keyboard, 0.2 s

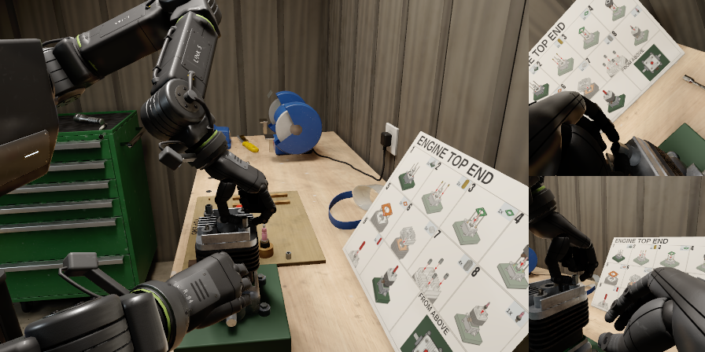R -73 287 400, -4 63 78, 87 -36 34, 11, tips 13 27 105, 18 51 105, 3 51 105, -10 52 102, -23 53 92. L -37 276 522, -2 100 -1, -100 -2 -2, 7, tips 14 -26 91, 15 -53 92, 6 -37 62, -9 -34 54, -18 -32 49. Base. Camera 462, -1 35 94, 100 4 0

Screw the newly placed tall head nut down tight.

L> a1 f1 q23 x1 little 0 -1 1
